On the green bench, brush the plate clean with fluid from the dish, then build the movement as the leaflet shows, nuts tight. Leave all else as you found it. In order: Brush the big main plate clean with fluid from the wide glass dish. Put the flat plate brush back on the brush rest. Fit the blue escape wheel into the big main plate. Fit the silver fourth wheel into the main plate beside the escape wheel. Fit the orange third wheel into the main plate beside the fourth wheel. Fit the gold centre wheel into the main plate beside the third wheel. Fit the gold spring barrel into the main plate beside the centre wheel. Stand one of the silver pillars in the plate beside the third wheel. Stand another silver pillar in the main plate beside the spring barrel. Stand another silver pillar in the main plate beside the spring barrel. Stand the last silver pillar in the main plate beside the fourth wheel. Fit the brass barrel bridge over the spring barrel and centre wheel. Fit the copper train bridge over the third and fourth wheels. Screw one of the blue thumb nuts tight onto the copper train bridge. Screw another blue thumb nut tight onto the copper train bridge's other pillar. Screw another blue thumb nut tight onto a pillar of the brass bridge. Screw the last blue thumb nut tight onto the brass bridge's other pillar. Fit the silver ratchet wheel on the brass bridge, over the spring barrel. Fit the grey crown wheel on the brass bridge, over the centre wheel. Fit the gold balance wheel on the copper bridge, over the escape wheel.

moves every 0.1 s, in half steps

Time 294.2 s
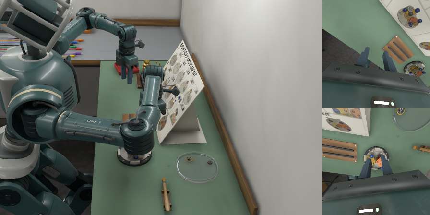C533 R507703527500600499549500413027e495657454 L476700606500600500558500418040e426653662

R590464477
R594470475500504500500
R596480477500504500500
R599490477
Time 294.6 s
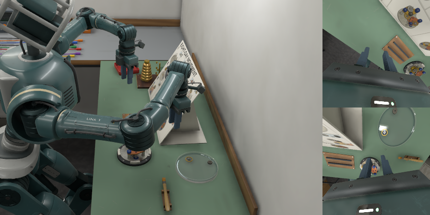C533 R527696522499600500546500411027e495654456 L476700606500600500558500418040e426653662

R597504475500504497500
R594522475
R589542478500502500500
R579562482500502500500
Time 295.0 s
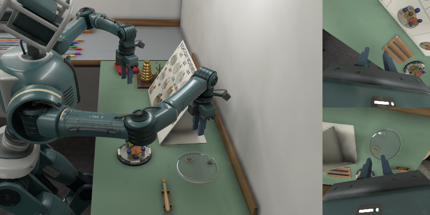C533 R548700516499600500545501410027e497656463 L476700606500600500558500418040e426653662

R561580487500502497500
R544588489500502497500
R527588494
R513574499
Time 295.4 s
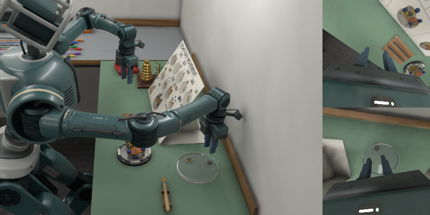C533 R558718513499600500543501410027e498664469 L476700606500600500558500418040e426653662

R507552499
R503528500
R501514501
R500506503
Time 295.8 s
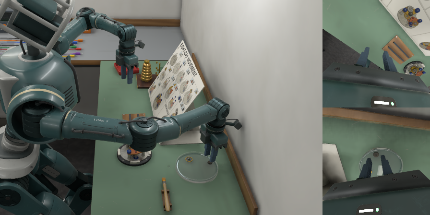C533 R559725513500600500544500410027e498667470 L476700606500600500558500418040e426653662

R500502500
hold
hold
hold
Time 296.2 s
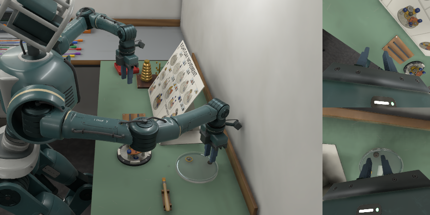C533 R559726513500600500544500410027e498668470 L476700606500600500558500418040e426653662

R500512500
R500522500500502500500
R501528499
R501526499
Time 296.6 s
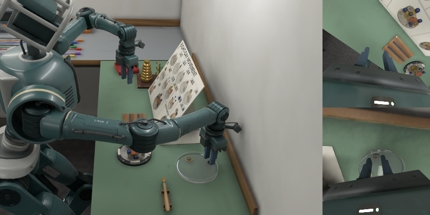C533 R560730513500600500543500410027e498669471 L476700606500600500558500418040e426653662

R499516499
R500506500
hold
R500502500
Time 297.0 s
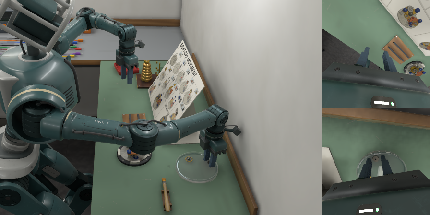C533 R560732513500600500543500410027e498671471 L476700606500600500558500418040e426653662

R500500500500500500480
hold
R500500500
hold
